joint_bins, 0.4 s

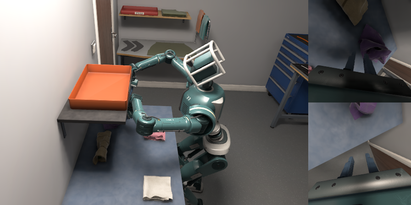R joints 115 36 -122 82 -74 69 -49, 572 -226 111, 18 1 -98, 98 -1 18, 35. L joints 102 33 -103 106 -105 66 -55, 520 73 97, 43 -16 -89, 63 -65 42, 24. Torso joints 254. Base. Camera 170 1208 1028, 11 -82 -56, -98 -17 6

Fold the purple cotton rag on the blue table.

128 128 128 128 128 128 128 82 128 128 128 128 128 128 128 56 128 128 129 124
